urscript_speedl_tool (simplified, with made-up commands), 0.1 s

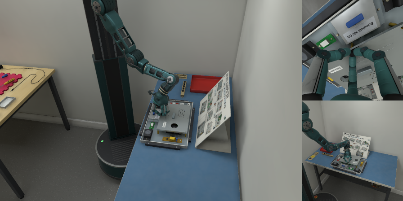R 18 974 1113, 1 100 -1, 95 -1 30, 9, tips 0 -14 150, 10 6 150, -12 7 149. Base. Camera 1043, -3 62 79, 100 5 0

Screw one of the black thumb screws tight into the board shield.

speedl(in_tool([0.000, 0.000, 0.000, 0.00, 0.01, -1.45]), a=5)
rq_move(236)
set_thumb([0.000, 0.000, 0.000])
set_index([0.000, 0.000, 0.000])
set_middle([0.000, 0.000, 0.000])
set_base([0.000, 0.000, 0.00])
